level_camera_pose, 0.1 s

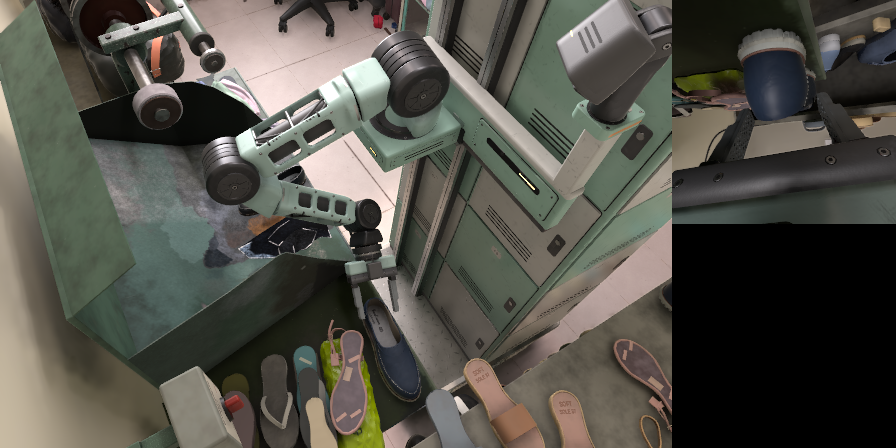R 96 1040 424, 18 50 -85, 97 7 25, 72. Camera 1107, 0 84 54, 100 0 0
R524760356518550415597507525072

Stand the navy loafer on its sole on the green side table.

R522750363519543412597506524072
